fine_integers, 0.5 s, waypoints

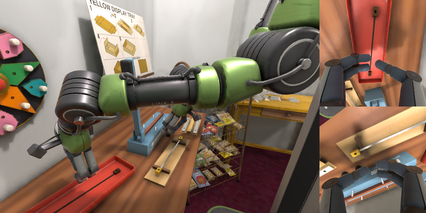R 435 70 63, 30 5 -95, 36 92 16, 14, tips 0 -16 130, 12 15 130, -12 15 131. L 589 390 78, 6 -2 -100, 93 -35 7, 9, tips 0 14 129, 12 -13 131, -12 -13 131. Base. Camera 296 620 382, 31 -88 -35, -94 -34 2
43506,6969,6301,5557,27934,1530,1403,0,-1617,12964,1152,1500,13035,-1151,1492,13055,58901,38959,7759,25389,17518,618,897,0,1353,12939,1151,-1253,13059,-1152,-1255,13056,0,0,0

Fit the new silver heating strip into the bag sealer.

42368,11128,5528,-7865,28088,-790,1381,0,-1577,12932,1152,1542,13017,-1152,1534,13036,58887,38955,7767,25390,17518,620,907,0,1410,12921,1151,-1204,13001,-1151,-1205,12998,-1,0,1
